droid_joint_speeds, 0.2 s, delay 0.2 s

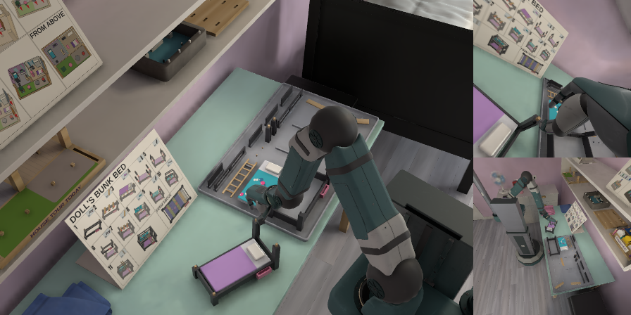R joints 105 39 129 -27 -1, -47 -463 178, -2 -3 -100, -24 -97 3, 17, tips 15 24 124, 15 69 125, 6 43 74. Torso joints 757. Base. Camera 702 131 1508, -49 -44 -75, -66 75 -1

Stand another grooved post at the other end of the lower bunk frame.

[0.02, 0.00, -0.01, 0.01, -0.01, 0.83, 0.000, 0.000, 0.000, 0.000, 0.000, 0.000, 0.000, 0.000, 0.000, 0.000, -0.033, 0.000, 0.00]
